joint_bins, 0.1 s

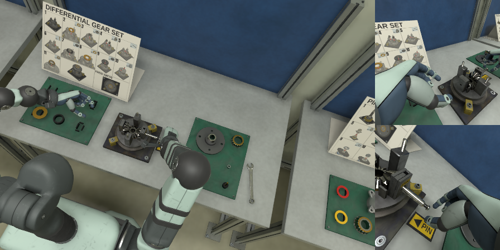R joints 146 9 13 126 6 17 6, 484 -125 947, 0 23 -97, 100 -1 0, 12, tips 12 22 104, 12 57 105, 6 36 62, -8 34 55. L joints 138 73 44 123 24 -14 -24, 455 165 1044, -13 -73 -67, -98 18 0, 22, tips 12 -15 104, 13 -63 105, 5 -37 62, -8 -34 56. Torso joints 714. Base. Camera 33 -221 2039, 45 2 -89, 31 -94 13

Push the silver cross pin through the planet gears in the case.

127 137 125 131 121 131 121 34 128 128 128 128 128 128 128 128 128 128 128 128 128 128 128 128 128 128 128 71 128 128 128 128 128 128 128 128 128 128 128 128 128 128 128 128
